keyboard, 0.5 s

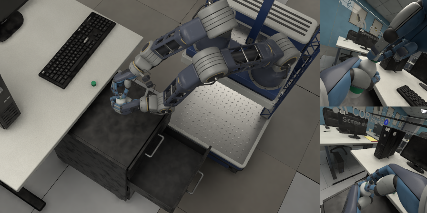R -51 1318 746, -5 86 -51, -100 0 10, 8, tips 13 28 105, 20 48 106, 5 51 105, -9 36 46. L -83 1378 761, -80 23 55, 59 10 80, 0, tips 14 -37 100, 16 -45 103, 3 -38 101, -10 -40 100. Camera 2233, 7 88 47, 100 -8 0

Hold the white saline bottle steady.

R> z32 thumb 0 -19 0 index -1 21 0 middle 0 16 1 ring 0 -2 5
